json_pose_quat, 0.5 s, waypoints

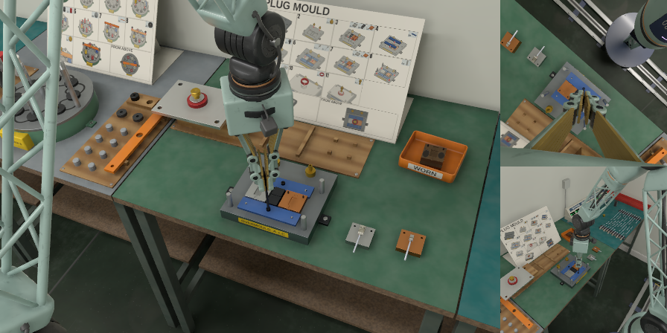R 558 -116 913, 0 0 -100, -55 84 0, 3. Base. Camera -55 -458 1672, 60 36 -72, 44 -90 -9
{"arm": {"position": [0.558, -0.116, 0.913], "rotation": [0.002, 0.286, -0.958, 0.000], "gripper": 0.003}, "base": [0.000, 0.000, 0.000]}

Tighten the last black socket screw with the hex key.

{"arm": {"position": [0.555, -0.114, 0.913], "rotation": [0.000, 0.652, -0.759, -0.001], "gripper": 0.000}}
